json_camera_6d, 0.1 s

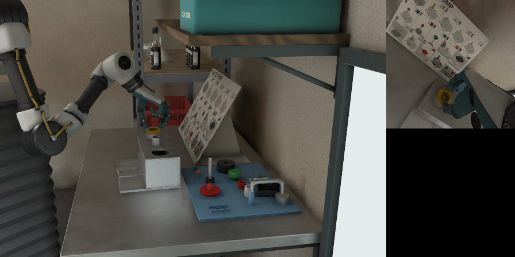R -130 -15 1336, -1 96 29, 97 -6 23, 35, tips 15 22 124, 24 72 125, 7 72 125, -10 40 66, -21 39 59. Base. Camera 517, 0 -96 -29
{"arm": {"position": [-0.130, -0.015, 1.336], "rotation": [-0.242, -0.287, 0.927, 0.970, -0.061, 0.235], "gripper": 0.035, "thumb": [0.015, 0.022, 0.124], "index": [0.024, 0.072, 0.125], "middle": [0.007, 0.072, 0.125], "ring": [-0.010, 0.040, 0.066], "little": [-0.021, 0.039, 0.059]}, "base": [0.000, 0.000, 0.000]}

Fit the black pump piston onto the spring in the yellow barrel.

{"arm": {"position": [-0.129, -0.016, 1.335], "rotation": [-0.242, -0.287, 0.927, 0.970, -0.061, 0.235], "gripper": 0.036, "thumb": [0.015, 0.021, 0.124], "index": [0.024, 0.072, 0.125], "middle": [0.007, 0.072, 0.125], "ring": [-0.010, 0.040, 0.066], "little": [-0.021, 0.039, 0.059]}, "base": [0.000, 0.000, 0.000]}
